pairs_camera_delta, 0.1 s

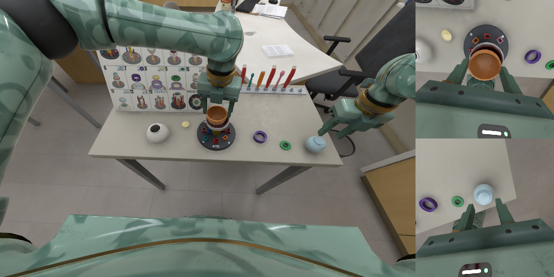R 402 -17 450, 1 51 86, 98 18 -11, 47. L 30 -88 455, 0 52 85, 98 18 -11, 69. Base. Camera 478, 0 -52 -86

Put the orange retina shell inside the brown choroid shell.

R: position x=+0 y=+0 z=+0 | L: position x=+1 y=+0 z=+2 grip=-4 | base forward=+0 left=+0 turn_left=+0.0
